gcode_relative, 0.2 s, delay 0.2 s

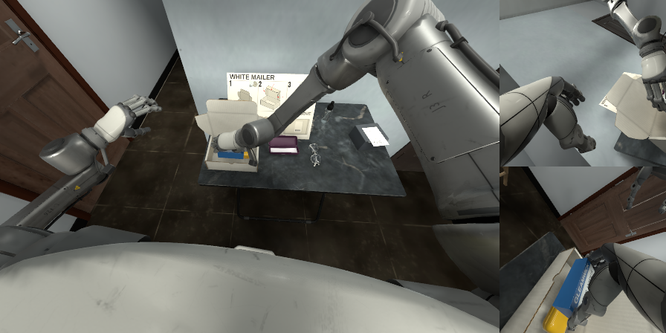R 546 162 120, 42 3 -90, -7 100 0, 104, tips 8 -13 132, 25 115 134, 7 108 136, -11 108 132. L 505 407 293, 77 -23 -59, -43 49 -76, 78, tips 11 -4 134, 25 -98 136, 6 -98 135, -11 -99 131. Base. Camera 123 14 701, 52 8 -85, 16 -99 0

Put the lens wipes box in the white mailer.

T1 G91 G1 X4.7 Y-0.3 Z-25.9 A-0.2 B3.4 C-0.5 S93.2
T2 G91 G1 X0.9 Y0.4 Z-0.1 A0.0 B0.0 C0.0 S78.2
